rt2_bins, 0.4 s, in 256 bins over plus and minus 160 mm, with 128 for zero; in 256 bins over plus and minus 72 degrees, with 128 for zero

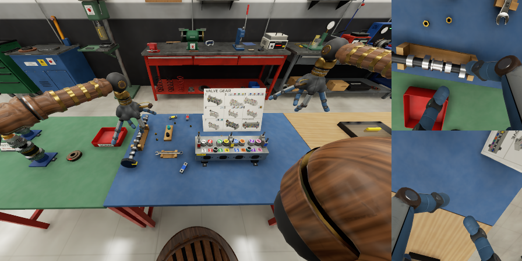R 500 -791 258, 0 1 -100, 75 -67 -1, 39, tips 0 -29 179, 145 0 158, 0 29 178, -140 0 163. L 752 102 150, 0 0 -100, -80 -60 0, 45, tips 0 33 179, 146 0 157, 0 -32 179, -146 0 157. Base. Head -20 45. Camera 113 -32 694, 66 -24 -71, -35 -94 0

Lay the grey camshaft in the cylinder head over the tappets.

0 128 125 128 128 128 127 204 128 128 128 128 128 128 128 128 128 127 128 127 134 148 101 128 128 157 196 128 128 128 128 128 128 128 128 128 128 128 128 128 128 128 128 128
